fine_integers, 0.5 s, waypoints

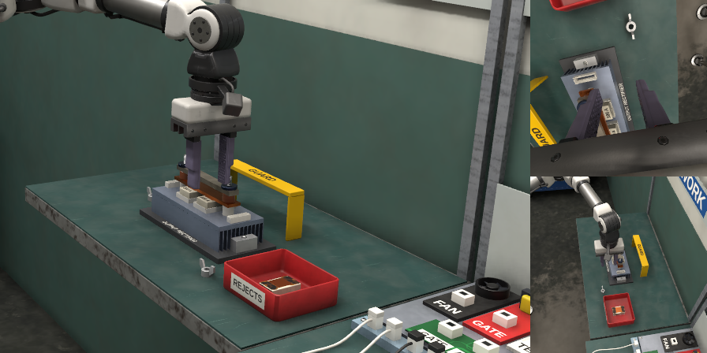R 722 -130 909, 0 1 -100, -100 -8 0, 42. Camera 132 -1244 1310, 50 81 -30, 86 -51 5
72216,-13013,90889,-23101,21232,81,4230

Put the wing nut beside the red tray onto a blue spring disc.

69197,-19083,83703,-23180,21219,-8,4230
